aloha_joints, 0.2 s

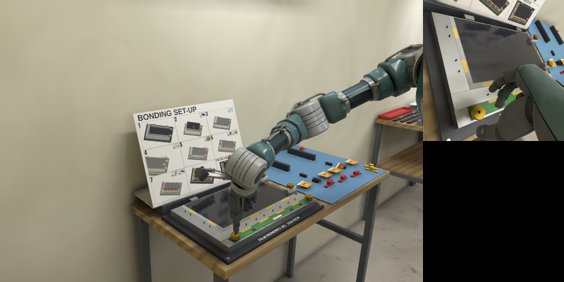R joints 63 0 -78 53 41 -114 144, 585 -15 86, 0 0 -100, -9 -100 0, 44, tips 15 13 126, 22 84 127, 5 59 116, -10 40 66, -21 39 60. Torso joints 784. Base. Camera 693 796 565, -5 -95 -30, -100 5 1
[1.107, 0.006, -1.361, 0.929, 0.713, -1.982, 2.512, 0.46, 0.015, 0.013, 0.126, 0.022, 0.084, 0.127, 0.005, 0.059, 0.116, -0.010, 0.040, 0.066, -0.021, 0.039, 0.060, 0.784, 0.000, 0.000, 0.000]

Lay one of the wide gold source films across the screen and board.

[1.107, 0.006, -1.361, 0.929, 0.713, -1.982, 2.512, 0.73, 0.015, -0.012, 0.123, 0.016, 0.105, 0.124, 0.006, 0.043, 0.080, -0.010, 0.040, 0.065, -0.021, 0.039, 0.060, 0.784, 0.000, 0.000, 0.000]
